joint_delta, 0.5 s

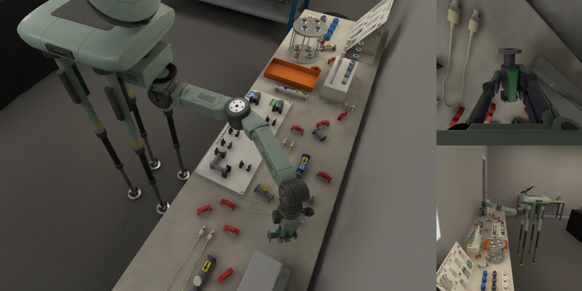R joints 1 100 98 47 76 83 -78, 871 -315 93, 9 -13 -99, 51 -85 16, 29. Torso joints 619. Base. Camera 805 -709 1080, -25 53 -81, 91 41 -1

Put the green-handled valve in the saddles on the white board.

R259571467836476475305471 B500500500
